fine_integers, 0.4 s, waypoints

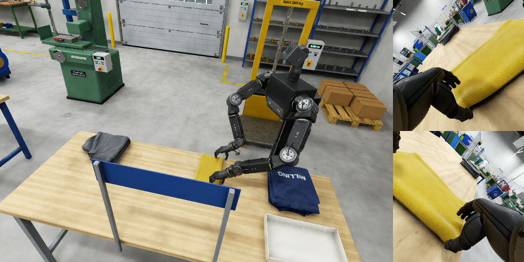R 452 -1 45, 8 -4 -100, 90 -42 9, 59, tips 12 4 104, 17 75 105, 3 75 105, -11 76 102, -23 75 92. L 559 203 45, 8 -4 -100, -88 46 -9, 60, tips 13 -3 105, 18 -76 105, 3 -75 105, -11 -76 102, -23 -75 92. Base. Camera 1034 1093 1155, -26 -77 -58, -96 27 7
45191,-86,4538,25778,16522,739,5876,1213,390,10437,1741,7529,10507,313,7524,10495,-1081,7555,10242,-2276,7469,9174,55950,20311,4506,-15954,26468,-1252,5976,1269,-308,10466,1801,-7561,10533,286,-7528,10508,-1067,-7584,10237,-2285,-7547,9152,0,0,0

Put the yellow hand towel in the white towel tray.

44773,369,3093,25633,16063,1109,5905,1220,347,10435,1737,7555,10505,317,7551,10496,-1076,7573,10240,-2335,7741,9067,55591,20039,3095,-15828,26271,-1796,6006,1272,-266,10463,1796,-7587,10531,290,-7553,10510,-1063,-7591,10235,-2312,-7701,9086,-15,6,0
